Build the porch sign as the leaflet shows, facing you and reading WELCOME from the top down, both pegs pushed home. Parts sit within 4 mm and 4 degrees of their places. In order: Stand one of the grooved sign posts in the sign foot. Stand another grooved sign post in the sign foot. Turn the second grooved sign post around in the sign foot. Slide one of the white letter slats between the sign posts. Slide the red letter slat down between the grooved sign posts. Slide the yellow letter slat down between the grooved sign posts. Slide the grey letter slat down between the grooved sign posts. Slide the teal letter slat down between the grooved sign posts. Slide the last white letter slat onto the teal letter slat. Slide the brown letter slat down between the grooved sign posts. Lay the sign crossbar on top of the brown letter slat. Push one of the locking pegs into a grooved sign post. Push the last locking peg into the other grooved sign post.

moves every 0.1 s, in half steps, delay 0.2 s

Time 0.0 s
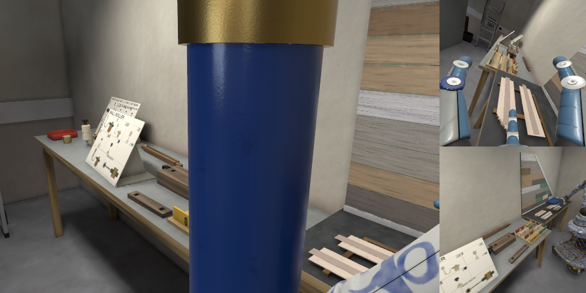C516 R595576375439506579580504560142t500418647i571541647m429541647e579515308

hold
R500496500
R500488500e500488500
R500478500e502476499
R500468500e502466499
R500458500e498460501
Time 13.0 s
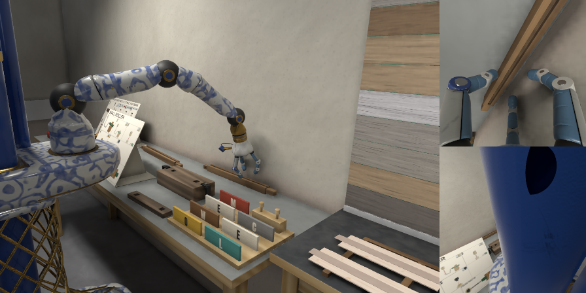C516 R534617577521597512572476565058t500463646i532519647m468519647e456514543

R500530500
R500526500
R498516501
hold
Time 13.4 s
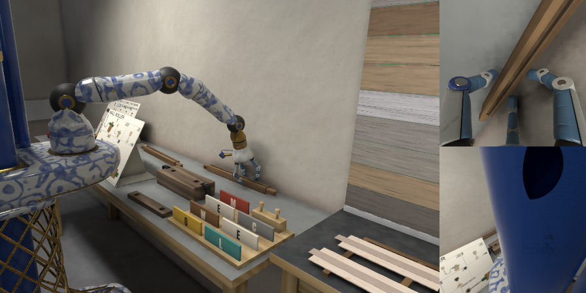C516 R534624577521597512572476565058t500463646i532519647m468519647e457519544

hold
Rt500509500i491495500m509495500
Rt500510503
Rm510494500
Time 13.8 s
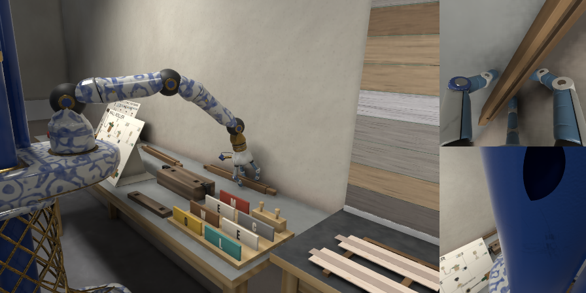C516 R533625577522597512572476565055t500465646i531518647m469518647e457520544

Ri496497500m507495500
Ri495495499m508493498
Ri494494498m507492497
Ri494493498m506492496
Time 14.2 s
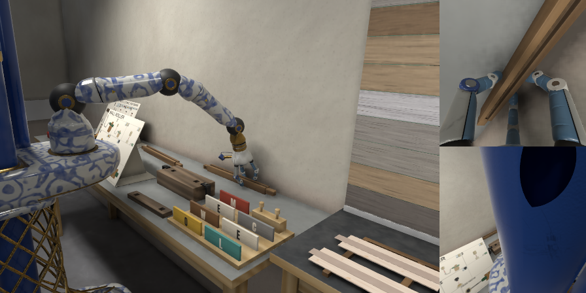C516 R533625577521597512572476565040t500471650i524515647m478514648e457519544

Ri495493498m503492496
Ri498493497m499493496
Ri501495498m496494498
hold
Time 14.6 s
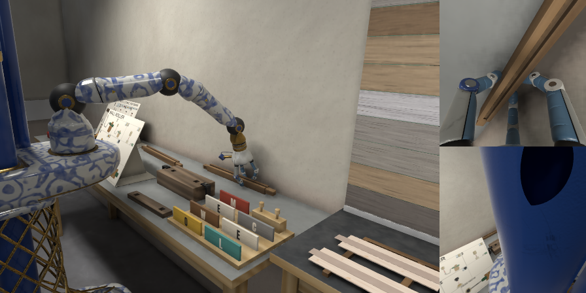C516 R533625577521597512572476565035t500469650i520512646m480511645e457519544

hold
R499486496
R497468495
R492448494501500502500i504503502m499504503
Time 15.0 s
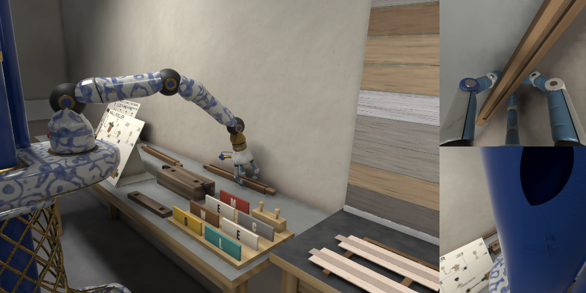C516 R533624577521597512572476565037t500468650i520511645m478510644e457518544

R484438494502500506500i506506504m501506503
R465428493504500515500i506508504m503507503
R445424494507500527500m501504502
R426422495510498537500t500501500i499499499m499499500
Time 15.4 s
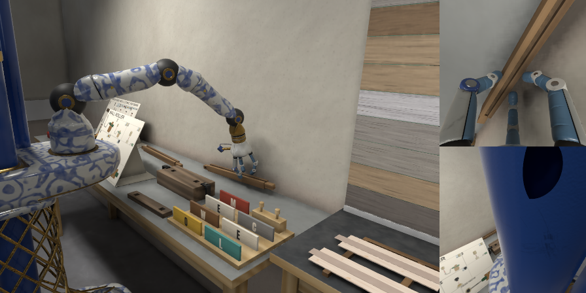C516 R529612575517598514573478565041t500472649i526516648m478516647e455507541

R420424495513496542500t500501500i497496498m498496499
R445450496510498530500i497496498
R477480498
hold
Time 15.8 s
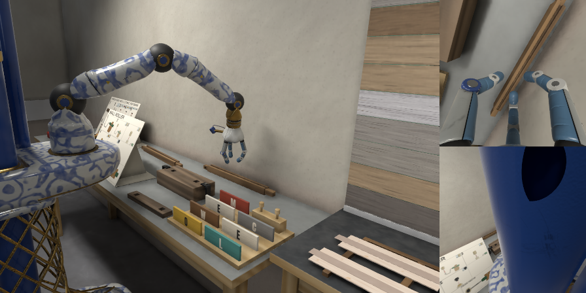C516 R515597574494598521576491564038t500474649i524515647m477514647e453497534

hold
R510508497497500495500t500502498i496498500m503498500
R522520496492502488500t500497497i501501499m498501499
R531528498491504484500t500491498i507504500m492504500
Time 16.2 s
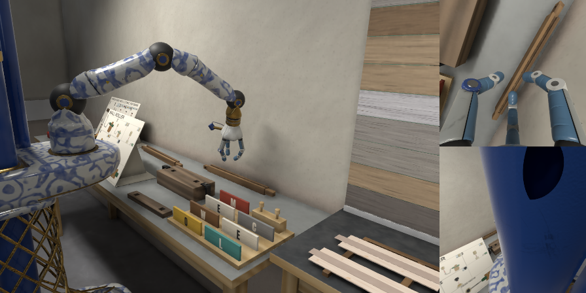C516 R515598574494598520576491564036t500474649i523514647m478513647e453498534

R536532496488504480500t500489499i510505500m490506500
R536534496488504480500
R536534494488504480500
R530528496489502482500
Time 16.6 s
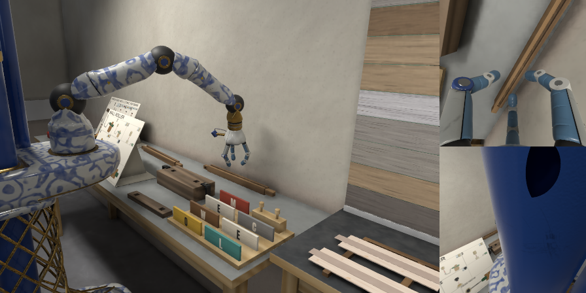C516 R521604574505599514576487563053t500465647i530517647m470517647e453500538

R522522496492502486500
R512512499
R506506498499502496500
hold
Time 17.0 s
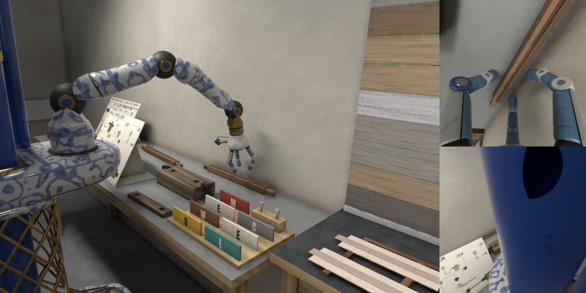C516 R527609573516598508576483563058t500463647i532518647m468519647e453505543

hold
hold
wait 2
R510514506498498501500
R520528511
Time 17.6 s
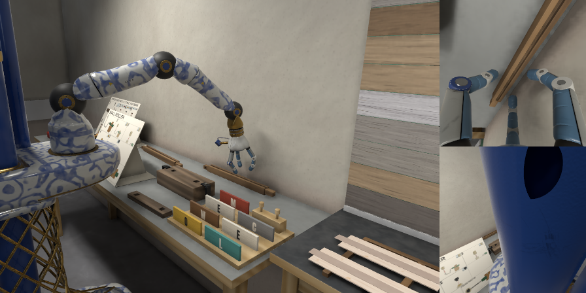C516 R528609573517598508576482563058t500463647i532518647m468519647e453505543

R525540514497498503500
R522544513
R512544507498498501500
R505538503
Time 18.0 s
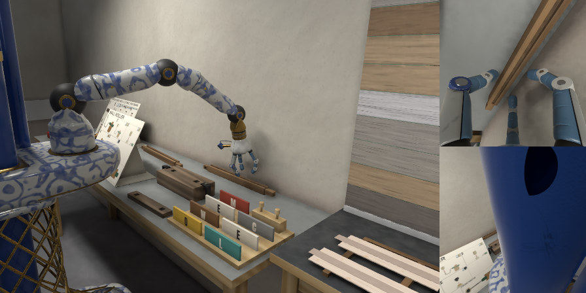C516 R531614575515599506575484564058t500463647i532518647m468519647e455513545

R502530499
R500526500
R500516500
hold
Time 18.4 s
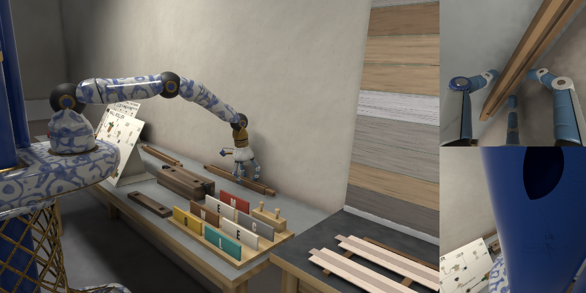C516 R533623576514599505575486565058t500463647i532518647m468519647e457523546

hold
hold
Rt500512502i491495500m509495500
Rt500515500
Rt500518498
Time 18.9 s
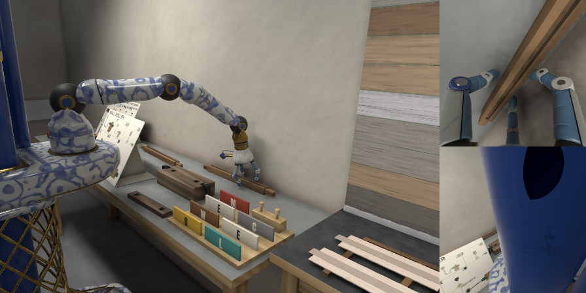C516 R533625576515599505575485565057t500464647i532518647m468518647e457524546

Rt500520494i494496499m506496499
Rt500520494i493493498m507492498
Rt500521493i491489496m509487496
Rt500521492i490484495m509482495
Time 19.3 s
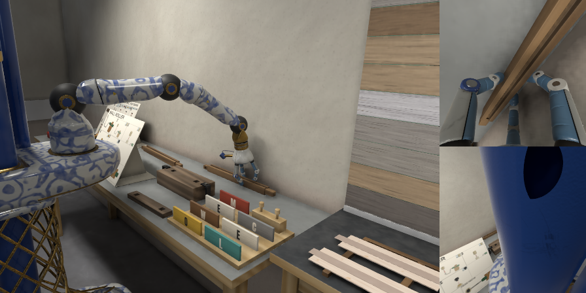C516 R533625576515599505575485565041t500476648i525517648m475518648e457524546

Rt500522491i490481494m509480494
Ri491480494
hold
hold
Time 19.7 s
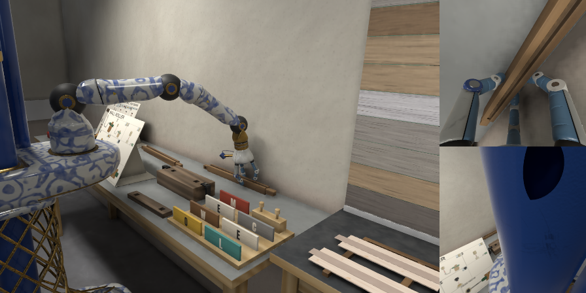C516 R533625576515599505575485565038t500477649i523517647m477517648e457524546

R497482497
R494460493
R488442493503500503500
R479432493504500507500
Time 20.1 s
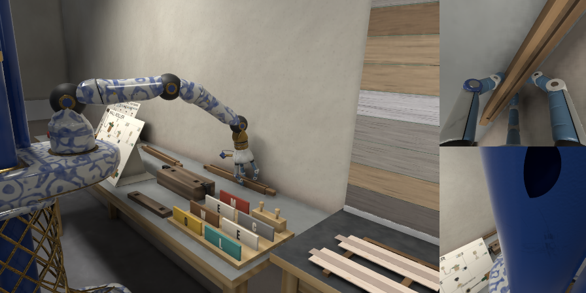C516 R532622575515599505575485565037t500475649i523515647m477516647e456520546

R457424493508498521500
R432418495513496534500
R414414496522494542500
R405414494525492545500
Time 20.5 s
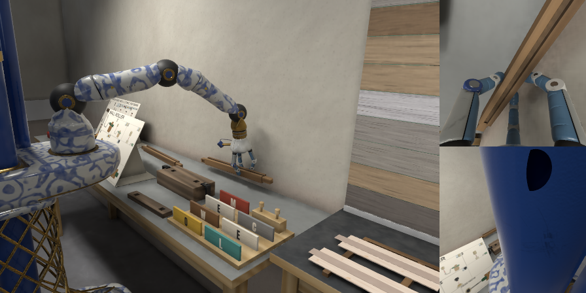C516 R525608574506599509576490564036t500475650i523515647m479515647e455506540

R401414494529492546500
R399418496531492547500
R401424496535492546500
R406432496541494543500
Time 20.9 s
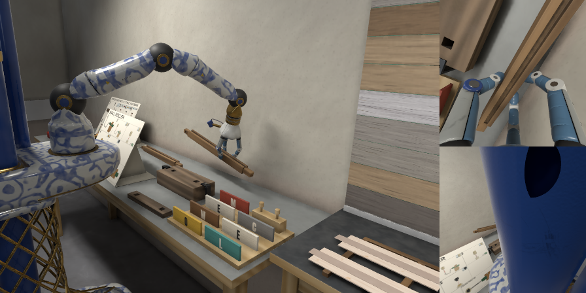C516 R505591573476593526574500567036t500475650i523515647m479515647e452494528

R410442497542498540500
R415452500544500540500
R422462502546502539500
R426470503546504539500
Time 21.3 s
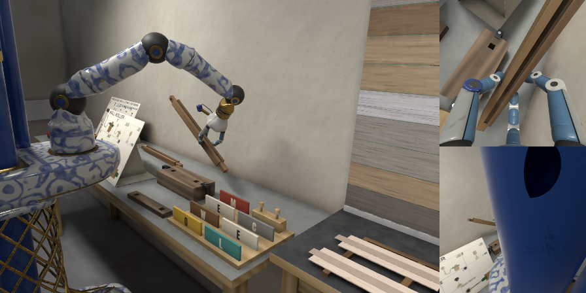C516 R484577573451573548572503570036t500475650i523515647m479515647e451490515

R429478507545506537500
R432484508545508537500
R438488508543508536500
R444494507539508531500
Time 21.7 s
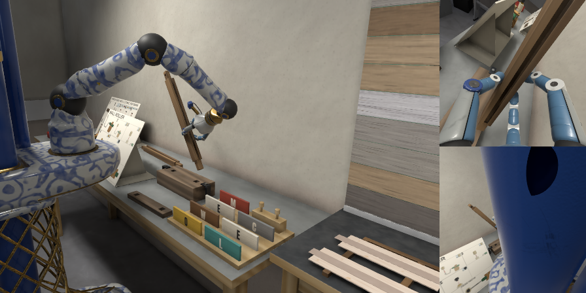C516 R469570575438540568574500567036t500475650i523515647m479515647e452495503

R458502507529508523500
R472506505519506516500
R486506502509502510500
R494504502505500505500
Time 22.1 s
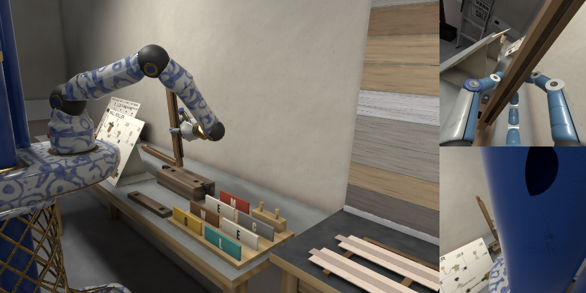C516 R458569577438510578578499563036t500475650i523515647m479515647e454503495

hold
hold
hold
hold
